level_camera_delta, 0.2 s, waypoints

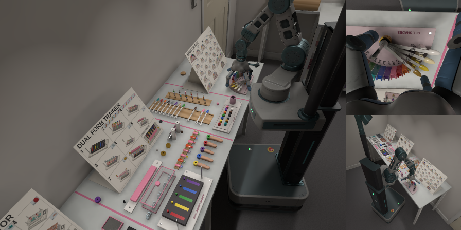R 336 895 1239, 0 100 1, -94 0 -34, 141, tips 0 -80 157, 123 0 139, 0 80 157, -123 0 139. Base. Camera 1721, -7 68 73, 99 10 0

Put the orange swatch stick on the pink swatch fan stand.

R500497500500500500501t500500500m500500500r499500499 B500500500
